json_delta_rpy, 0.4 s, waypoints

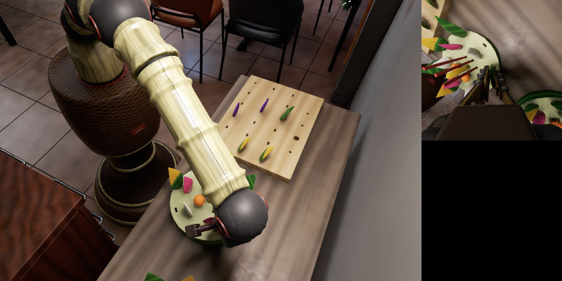R 743 -65 915, -27 13 -96, 87 -40 -30, 10. Base. Camera 935 -266 1640, -46 39 -80, 66 75 -1

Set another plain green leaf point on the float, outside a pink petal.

{"arm": {"position": {"x": -0.1, "y": -0.1, "z": -4.3}, "rotation": {"roll": 0.0, "pitch": -0.2, "yaw": 0.0}}, "base": {"forward": 0.1, "left": 0.1, "turn_left": 0.0}}
